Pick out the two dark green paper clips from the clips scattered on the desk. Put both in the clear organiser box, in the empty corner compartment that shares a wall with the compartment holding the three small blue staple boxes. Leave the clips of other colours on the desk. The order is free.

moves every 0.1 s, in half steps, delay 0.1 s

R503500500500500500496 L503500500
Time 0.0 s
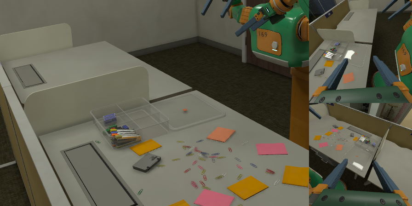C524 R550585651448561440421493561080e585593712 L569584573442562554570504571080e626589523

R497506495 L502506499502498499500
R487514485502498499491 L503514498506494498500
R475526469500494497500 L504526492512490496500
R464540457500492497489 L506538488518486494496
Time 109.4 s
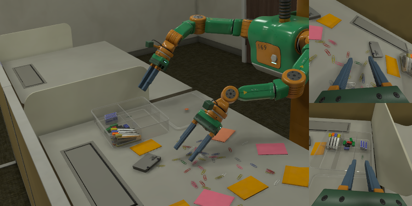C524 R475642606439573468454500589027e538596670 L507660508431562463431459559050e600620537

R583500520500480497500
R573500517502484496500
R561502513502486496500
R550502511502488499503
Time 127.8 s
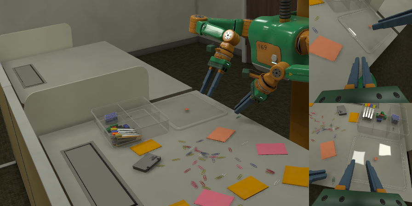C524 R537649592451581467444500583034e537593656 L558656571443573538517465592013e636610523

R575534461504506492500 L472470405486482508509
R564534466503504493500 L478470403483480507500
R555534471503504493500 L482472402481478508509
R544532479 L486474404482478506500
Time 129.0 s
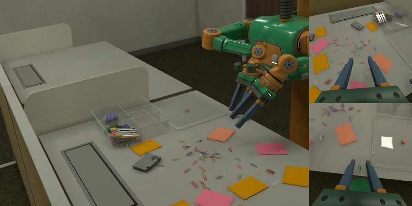C524 R560663579455585473450501586034e546602625 L549641520430571494484493598045e642605523

hold
hold
L501500504500500500500
hold
R500500503
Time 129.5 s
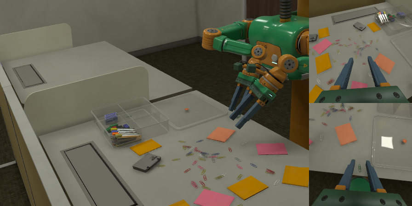C524 R560663579456585473449501586034e547602625 L549641519430571492483494598045e642605523

R497500502
hold
R500500503
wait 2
R501500502500496500466
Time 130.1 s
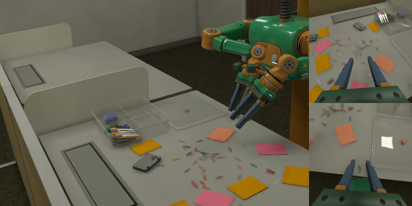C524 R560663579456585473449501586034e546602625 L549641519430571492483494598045e642605523

R502502499500490500500
R500504497500484500500
R500506497500482500500
R500506497500482500500
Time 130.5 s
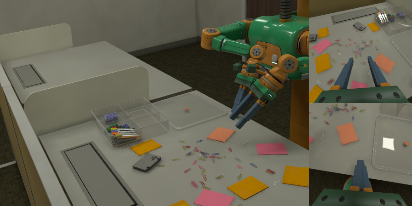C524 R560664578458586470442501581000e545602627 L549641519430571492483494598045e642605523

R500504497500482500500
R500504497500482500500
R500504497498482501500
R502506499498486501500
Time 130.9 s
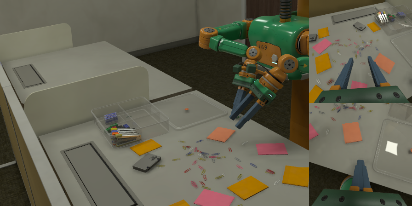C524 R560665577462586465433500574000e544602629 L549641519430571492483494598045e642605523

R501508502
R501510502
R501510502
R501510502e500500497
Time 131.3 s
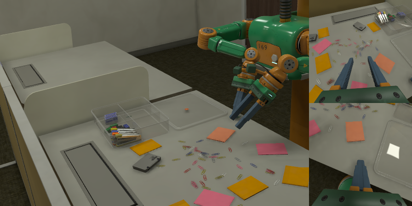C524 R560667577464585462428500569000e543603630 L549641519430571492483494598045e642605523

R501510502
R500508503
R501500502
hold
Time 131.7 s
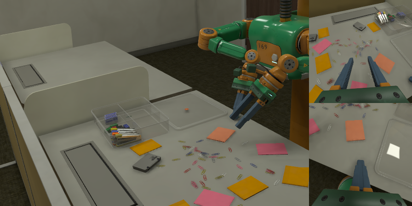C524 R560668577464585462428500569000e543603630 L549641519430571492483494598045e642604523

R500500503
hold
hold
hold
hold
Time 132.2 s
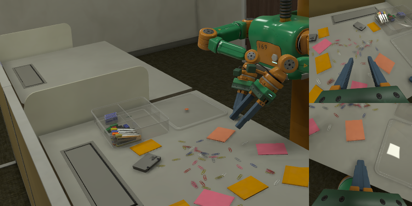C524 R560668577464585462428500569000e543603630 L549641519430571492483494598045e642604523

R502502503
R507504510
R514504517
R519504523
R523504525
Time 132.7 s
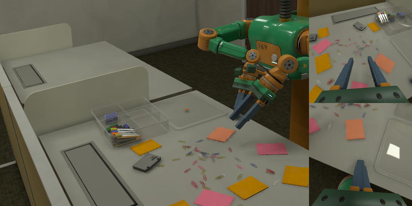C524 R562668579463585462428501569000e543603630 L549641519430571492483494598045e642604523

R516504518
R508502511502502499500
R505494507502506499500
R505484507502512499519
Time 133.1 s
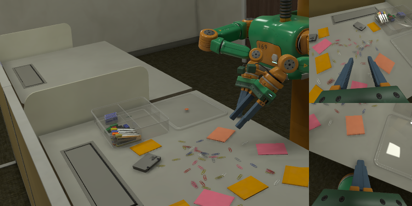C524 R564668581463585463429501571000e544604629 L549641519430571492483494598045e642604523

R511484512502522496500
R521492519502532496536
R525496521503534498500e528498463
R524496520503530498500e527486466
